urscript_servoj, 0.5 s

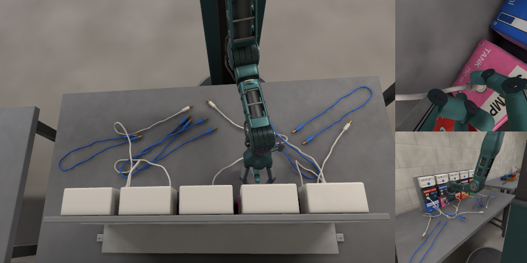R joints -7 12 81 0 -93 10, 542 42 811, 64 -3 -77, 77 -4 64, 34, tips 0 29 106, 20 11 152, -20 12 152. Torso joints 745. Base. Camera 685 -52 1799, -33 -10 -94, 2 99 -11
servoj([-0.1253, 0.2161, 1.4093, -0.0009, -1.6259, 0.1734])
rq_move(196)
set_thumb([0.000, 0.029, 0.106])
set_index([0.020, 0.011, 0.152])
set_middle([-0.020, 0.012, 0.152])
set_torso([0.745])
set_base([0.000, 0.000, 0.0000])

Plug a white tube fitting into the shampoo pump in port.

servoj([-0.1382, 0.0594, 1.7885, 0.0250, -1.8296, 0.3547])
rq_move(197)
set_index([0.020, 0.012, 0.153])
set_middle([-0.020, 0.012, 0.153])
